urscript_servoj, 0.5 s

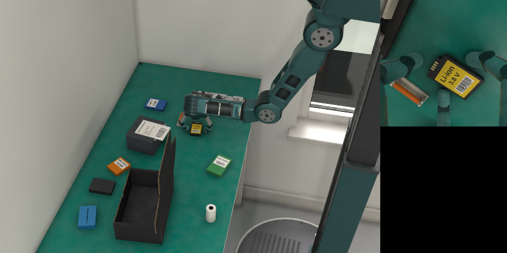R joints -3 15 73 -54 -82 -92, 483 -105 21, 5 -24 -97, -17 95 -25, 65, tips 0 -40 153, 36 21 152, -35 20 153. Torso joints 812. Base. Camera 53 1259 1340, 23 -69 -68, -95 -32 0
servoj([-0.0474, 0.2555, 1.2675, -0.9470, -1.4288, -1.6054])
rq_move(143)
set_thumb([0.000, -0.040, 0.153])
set_index([0.036, 0.021, 0.152])
set_middle([-0.035, 0.020, 0.153])
set_torso([0.812])
set_base([0.000, 0.000, 0.0000])

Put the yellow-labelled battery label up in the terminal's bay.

servoj([-0.0474, 0.2547, 1.2663, -0.9478, -1.4267, -1.6014])
rq_move(159)
set_thumb([0.000, -0.037, 0.152])
set_index([0.031, 0.017, 0.152])
set_middle([-0.032, 0.018, 0.153])
set_base([0.000, 0.000, 0.0003])
